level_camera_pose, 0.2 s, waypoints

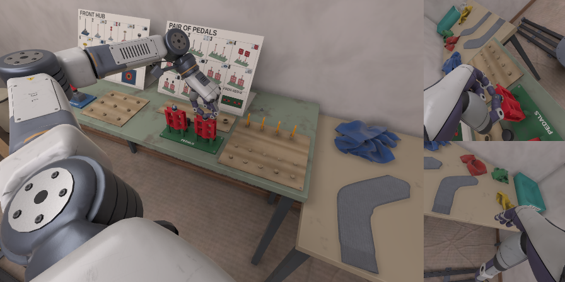R 574 280 -151, 0 100 0, 74 0 68, 96, tips 15 -12 123, 21 106 124, 4 106 125, -13 107 122, -28 104 102. L -20 421 521, 1 100 0, -87 0 50, 0, tips 20 -36 106, 18 -59 109, 7 -44 64, -10 -41 57, -21 -40 52. Base. Head 47 46. Camera 534, 0 72 70, 100 0 0
R644570212500600500574500568096t500500500i500500500m500500500r500500500l500500500 L495605380501600500413500550000t500500500i500500500m500500500r500500500l500500500 B500500500 E500500

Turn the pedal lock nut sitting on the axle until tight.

L495606380500600500417500556000t502472477i508531474m500499498l500499499
